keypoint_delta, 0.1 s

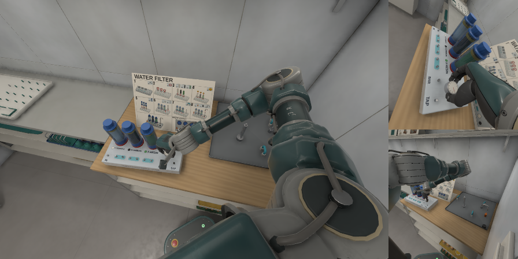R -122 632 300, 1 100 1, -83 0 56, 31, tips 15 23 124, 24 67 125, 6 69 126, -10 42 56, -22 42 51. Base. Head -27 56. Camera 738, 0 83 56, 100 0 0

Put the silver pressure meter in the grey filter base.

R477503488486499509509499490t501518496i499493498m500490497r500500500l500500500 B500500500 E500500
